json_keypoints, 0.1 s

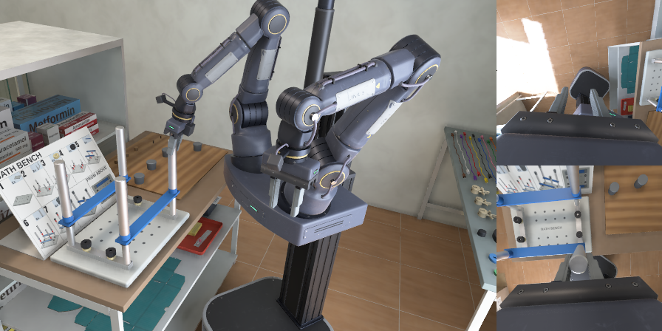R 327 -222 1021, 16 -20 -97, -77 -64 0, 28. L 294 340 1138, 0 0 -100, 43 -90 0, 42. Base. Camera 765 898 1618, -48 -74 -47, -86 51 8
{"right": {"points": [307.2, -199.0, 1137.5, 345.3, -207.3, 1021.5, 308.6, -237.7, 1021.4]}, "left": {"points": [294.2, 339.4, 1257.5, 307.8, 311.8, 1137.5, 280.9, 367.4, 1137.5]}, "base": [0.0, 0.0, 0.000]}

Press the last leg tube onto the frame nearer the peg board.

{"right": {"points": [308.0, -200.8, 1139.6, 334.1, -217.0, 1023.2, 318.6, -229.7, 1023.2]}, "left": {"points": [295.7, 338.8, 1258.3, 309.2, 311.3, 1138.3, 282.4, 367.0, 1138.4]}, "base": [0.1, 0.0, 0.000]}
